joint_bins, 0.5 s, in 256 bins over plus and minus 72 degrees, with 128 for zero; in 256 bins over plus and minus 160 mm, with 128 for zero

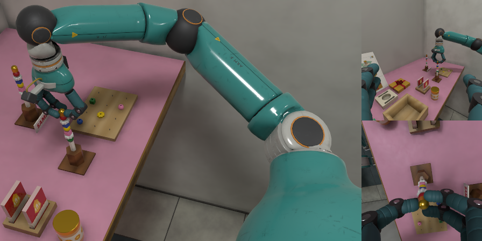R joints 135 63 -77 73 -75 105 -131, 598 -208 965, -1 0 -100, 99 -12 -1, 3, tips 0 -11 129, 12 11 131, -12 7 130. L joints 53 66 56 127 -68 78 -88, 399 274 1151, 61 -79 -7, -80 -60 -6, 126, tips 0 75 145, 12 -74 147, -12 -74 147. Torso joints 302. Base. Camera 162 346 1654, 20 -65 -73, -96 -29 0

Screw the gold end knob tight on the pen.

132 128 120 127 132 124 232 0 128 130 127 128 125 127 128 127 128 128 128 128 128 128 128 128 255 128 128 128 128 128 128 128 128 128 128 128 128 128
